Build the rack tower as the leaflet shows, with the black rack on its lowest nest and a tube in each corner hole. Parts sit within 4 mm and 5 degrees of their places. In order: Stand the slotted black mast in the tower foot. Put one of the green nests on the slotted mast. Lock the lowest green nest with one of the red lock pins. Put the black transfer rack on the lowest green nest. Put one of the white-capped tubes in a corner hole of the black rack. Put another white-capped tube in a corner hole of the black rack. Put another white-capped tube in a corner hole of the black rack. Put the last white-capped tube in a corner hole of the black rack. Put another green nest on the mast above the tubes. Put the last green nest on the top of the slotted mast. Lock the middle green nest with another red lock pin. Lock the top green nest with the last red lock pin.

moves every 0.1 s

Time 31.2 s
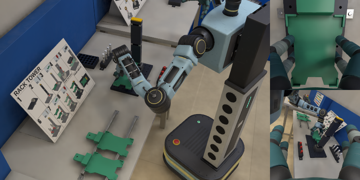C544 R578688610438509422427457553112t519434631i519566631m481566631r481434631e644744620 L490755545511595530594500466072t519544631i519456631m481458631r481541631e523713464

L509499520
L509499523
L509499522
L508499520e486495509
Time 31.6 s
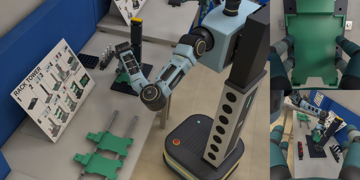C544 R578688610438509422427457553112t519434631i519566631m481566631r481434631e644744620 L493755553511595531594500466072t519544631i519456631m481458631r481541631e519712467

L506499515
L505499509
L503499505
hold
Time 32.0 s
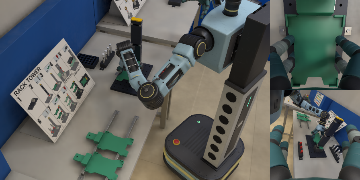C544 R578688609438509422427457553112t519434631i519566631m481566631r481434631e644744620 L494755556511595531594501466072t519544631i519456631m481458631r481541631e516711468

hold
hold
R500503499498501496500t500506500i500494500m500494500r500506500
R498507497496501490500t500512500i500488500m500488500r500512500
R495513494493502480500t500512500
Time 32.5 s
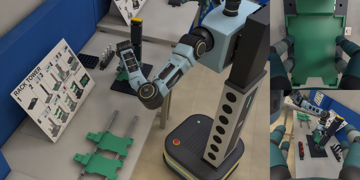C544 R577689609438510422426461554104t519440632i519561632m481561632r481440632e645744620 L494755556511595531594501466072t518544631i519456631m481458631r481541631e516711469

R492518492490504472500t500511500i500489500m500489500r500511500
R489523489488506465500t500511500i500489500m500489500r500511500
R488526488487507461500t500511500i500489500m500489500r500511500
R487527487487509459500t500511500i500489500m500489500r500511500
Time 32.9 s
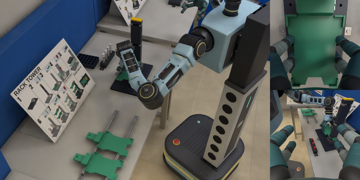C544 R574695606439520423421489560080t519453631i519549632m481549632r481451632e649743623 L494755556511595531594501466072t518544631i519456631m481458631r481541631e516711469

R487528488487510459500t500511500i500490500m500490500r500510500e504492515
R486528488487512459500t500511500i500489500m500489500r500511500e501493514
R486528487487514459500t500512500i500489500m500489500r500511500e498493513
R486527487488516460500t500512500i500489500m500489500r500511500e496493513
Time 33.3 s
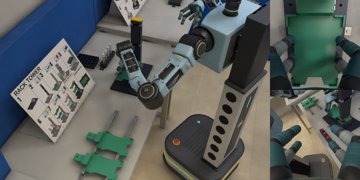C544 R569705601445537425436538567051t519468632i519535632m481535632r481465632e650740628 L494755556511595531594501466072t518544631i519456631m481458631r481541631e516711469

R487527487489517460500t500512499i500488499m500488499r500512499e493493512
R487527487490519461500t500506499i500487499m500488499r500512499e489494510
R487528487491520461500t500505500i500494500m500494500r500506500
R486528487491522462500t500502500i500495500m500495500r500505500
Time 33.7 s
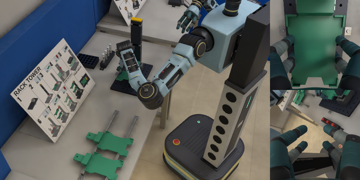C544 R564714597451552430473567569027t519479631i519522631m481523631r481477631e647738632 L494755556511595531594501466072t518544631i519456631m481458631r481541631e516711469

R486527487492523463500t500503499i500496499m500496499r500504499
R486527487492525463500t500508497i500487496m500487496r500513496
R486527487493526464500t500502500i500496499m500496499r500504499e476500499
R486527487494527465500t500505499i500492498m500492498r500508498e475501495
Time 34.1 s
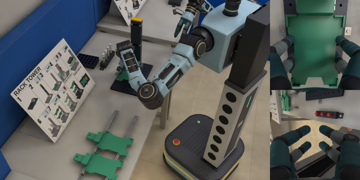C544 R560723593457563436515575564015t519484629i519515629m481516629r481484629e641737633 L494755556511595531594501466072t518544631i519456631m481458631r481541631e516711469

R486527486495528466500t500496502i500505502m500505502r500495502e474502492
R486527486496529467500t500496501e475497498
R486527486497531467500e476495502
R486527487498532469500e475494501
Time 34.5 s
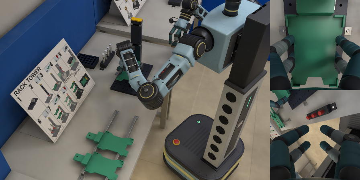C544 R554733588466576445565561545021t519481631i519518631m481518631r481482631e633737632 L494755556511595531594501466072t518544631i519456631m481458631r481541631e516711469

R486527487499533470500e475492503
R487527486500533471500e474494498
R487528486500534472500e473492498
R486528486501535473500e472493495
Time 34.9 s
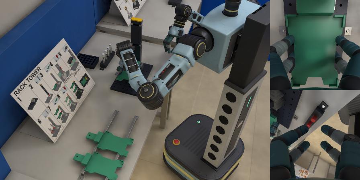C544 R550741585474585454591538519022t519481631i519519631m481519631r481481631e624735632 L494755556511595531594501466072t518544631i519456631m481458631r481541631e516711469

R486527487502536474500e472491495
R487527488503534477500e474490495
R489526489503531480500
R492523492503523486500
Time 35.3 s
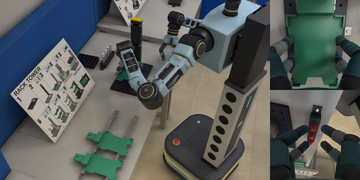C544 R545752580485592465597508479022t519481631i519519631m481519631r481481631e616732630 L493755556511595531594501466072t518544631i519456631m481458631r481541631e516711469

R496518495502515491500
hold
R500505499
R501501500500501500500
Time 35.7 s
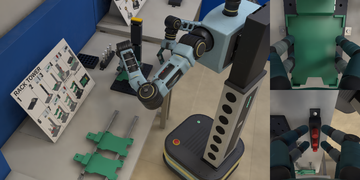C544 R543756579488594468594500466022t519481631i519519631m481519631r481481631e614733628 L494755556511595531594501466072t518544631i519456631m481458631r481541631e516711469

hold
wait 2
R501500500500500500500
R501502500
R501506500
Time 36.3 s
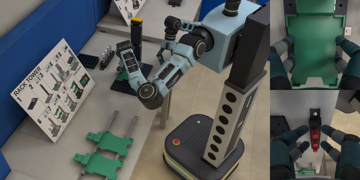C544 R543757579488594468594500466022t519481631i519519631m481519631r481481631e614733628 L494755556511595531594501466072t518544631i519456631m481458631r481541631e516711469

R501511501
R502516501
R502518501
R502515501
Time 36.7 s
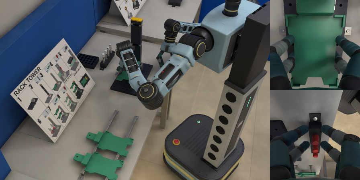C544 R543762579488594468594500466022t519481631i519519631m481519631r481481631e616734627 L494755556511595531594501466072t518544631i519456631m481458631r481541631e516711469

R502511500
hold
hold
R501500501
Rt500504500i500495500m500495500r500505500
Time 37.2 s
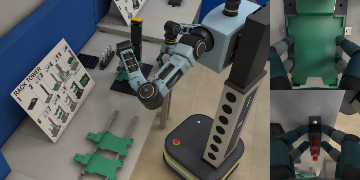C544 R543764579488594468594500466022t519481631i519519631m481519631r481481631e617734627 L494755556511595531594501466072t518544631i519456631m481458631r481541631e516711469

hold
Rt500504500i500495500m500495500r500505500
Rt500505500i500495500m500495500r500505500
Ri500495500m500499500r500501500
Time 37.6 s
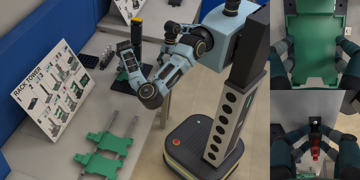C544 R543764579488594468594500466012t519486631i519514631m481515631r481485631e617734627 L494755556511595531594501466072t518544631i519456631m481458631r481541631e516711469

Rt500505500i500495500
Rt500505500i500495500m500500499r500500499
Rt500505500i500495500
Rt500505500i500495500
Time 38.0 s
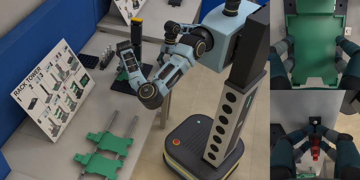C544 R543764579488594468594500466002t519491631i519509631m481515631r481485631e617734627 L494755556511595531594501466072t518544631i519456631m481458631r481541631e516711469

Rt500501500i500499500m500498500r500502500
Rt500502498i500495497m500493498r500507498
Rt500505497i500490495m500488496r500512496
Rt500506497i500490495
Rt500501500i500497499m500496499r500504499
Ri500498499
hold
Rt500501499
Rt500502499
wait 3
R502499500
hold
hold
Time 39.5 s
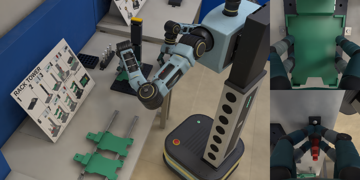C544 R543764579488594468594500466000t519493630i519506631m481514631r481486631e617734627 L494755556511595531594501466072t518544631i519456631m481458631r481541631e516711469

hold
R502496501
R501492502
R496486504
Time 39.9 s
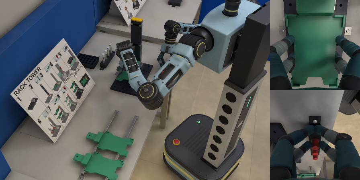C544 R543762579488594468594500466000t519493630i519506631m481514631r481486631e616734628 L494755556511595531594501466072t518544631i519456631m481458631r481541631e516711469

R489481507
R478475513499500500500
R467471519r500505498
R456470524499500501500
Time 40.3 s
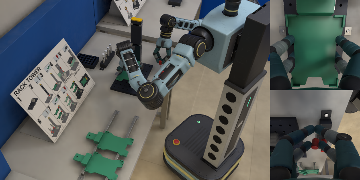C544 R536755583489594467594500466000t519493630i519506631m481514631r481486631e611730628 L494755556511595531594501466072t518544631i519456631m481458631r481541631e516711469

R449471528
R445473527500500502500m500495498e460467493
R446475524
R451480515500501503500
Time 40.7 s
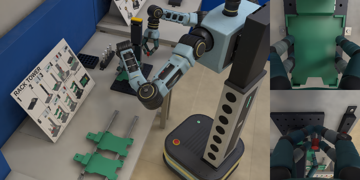C544 R518747592488594467594500466000t519493630i519506631m481514631r481486631e598720627 L493755556511595531594501466072t518544631i519456631m481458631r481541631e516711469

R458486506
R468492497
R477496491
R487499489e488487491
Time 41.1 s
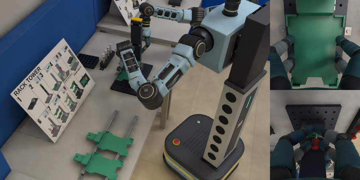C544 R508744592487593467594501466000t519493630i519506631m481514631r481486631e589711622 L493755556511595531594501466072t518544631i519456631m481458631r481541631e516711469

R493500490e493490496
R498501494500500501500
hold
hold
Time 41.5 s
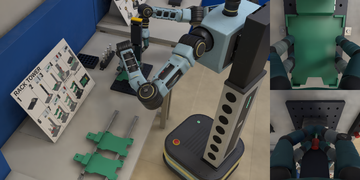C544 R506744589486593467594502465000t519493630i519506631m481514631r481486631e587709621 L494755556511595531594501466072t518544631i519456631m481458631r481541631e516711469

hold
R501499499501500502500
R501500499502500503500
R501501498504500505500
R501503497504500506500
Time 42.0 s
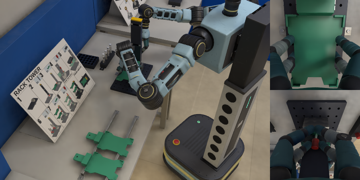C544 R506745589484594469594505465000t519493630i519506631m481514631r481486631e588710622 L494755556511595531594501466072t518544631i519456631m481458631r481541631e516711469

R501506498504500506500
R501508499
R501511500
R501512500
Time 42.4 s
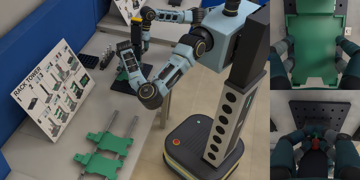C544 R505747588479594472593510466000t519493630i519506631m481514631r481486631e590712622 L494755556511595531594501466072t518544631i519456631m481458631r481541631e516711469

R501512500
R502509500
R502506500
hold
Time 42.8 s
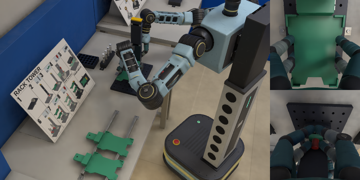C544 R505751588479594472593511466000t519493630i519506631m481514631r481486631e590713622 L494755556511595531594501466072t518544631i519456631m481458631r481541631e516711469

hold
hold
L501499500
hold
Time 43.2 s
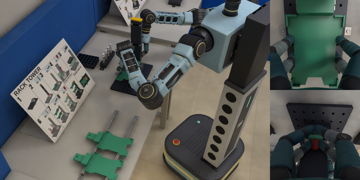C544 R505751588479594472593511466000t519493630i519506631m481514631r481486631e590713622 L494755556511595531594501466072t518544631i519456631m481458631r481541631e516711469

hold
hold
L501499500
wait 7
Lt500485500i499524497m499522497r499479498
Rt500499500i500500499m500498499r500502499 L502499501t500494500i500509500m500508500r500492500
Rt500493501i500507501m500502500r500498500 L502499502t500501500i500499500m500499500r500501500
